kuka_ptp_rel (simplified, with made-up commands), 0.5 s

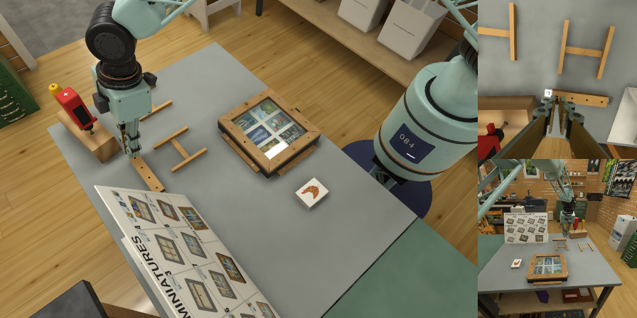R joints 29 49 75 8 45 -34, 922 -451 886, 22 0 -98, 0 100 0, 8. Torso joints 29. Base. Camera 972 73 1583, -32 -39 -86, -78 62 1

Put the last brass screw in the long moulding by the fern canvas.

PTP_REL {A1 -0.16, A2 -8.12, A3 11.49, A4 0.46, A5 -3.37, A6 -0.52}
GRIP(0.0)
